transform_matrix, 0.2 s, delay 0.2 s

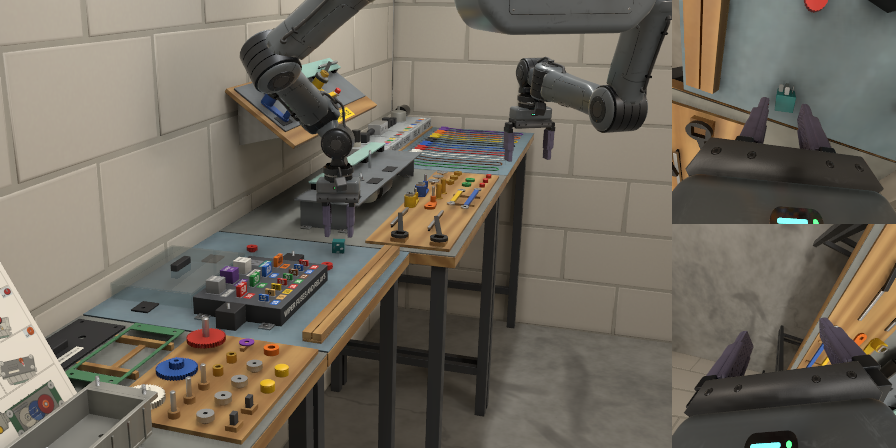R 504 -218 175, 0 0 -100, 0 100 0, 94. L 367 301 50, -1 -1 -100, 33 94 -1, 42. Base. Camera -1393 677 610, 94 -20 -29, -21 -98 0
right matrix: -1.000 0.000 0.000 0.504 0.000 1.000 0.000 -0.218 0.000 0.000 -1.000 0.175; gripper: 0.094
left matrix: -0.943 0.332 -0.010 0.367 0.332 0.943 -0.010 0.301 0.006 -0.013 -1.000 0.050; gripper: 0.042
base: 0.000 0.000 0.000

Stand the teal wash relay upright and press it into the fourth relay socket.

left matrix: -0.946 0.323 -0.010 0.368 0.324 0.946 -0.010 0.301 0.006 -0.013 -1.000 0.023
